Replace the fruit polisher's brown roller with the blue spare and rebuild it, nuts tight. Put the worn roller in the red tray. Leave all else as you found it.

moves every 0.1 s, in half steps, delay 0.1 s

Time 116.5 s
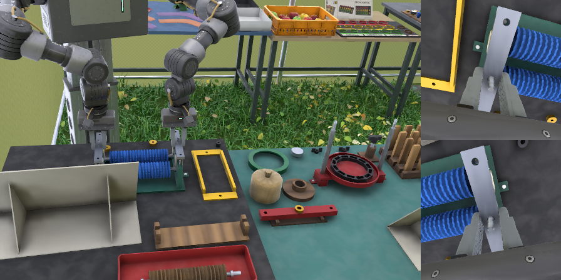C533 R421704548500600501401500483023e373603527 L485703560500600500402500482023e517604603

R498518500500498500517e502510502 L498520502500500500517
R500506500 L500506500
hold
hold
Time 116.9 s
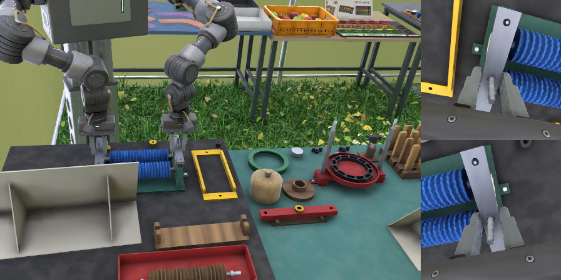C533 R421707548500600501402500482040e374606528 L485707560500600500402500482040e516607603

hold
hold
hold
hold
R498484502 L498484500
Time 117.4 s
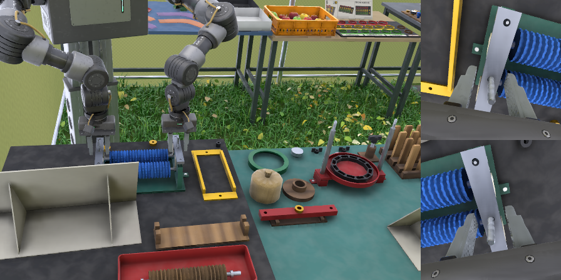C533 R421707548500600501402500482040e374606528 L485707560500600500402500482040e516607603

R498468500 L500464500
R498454500 L506436501
R496450501 L517416506
R492446501 L538416509
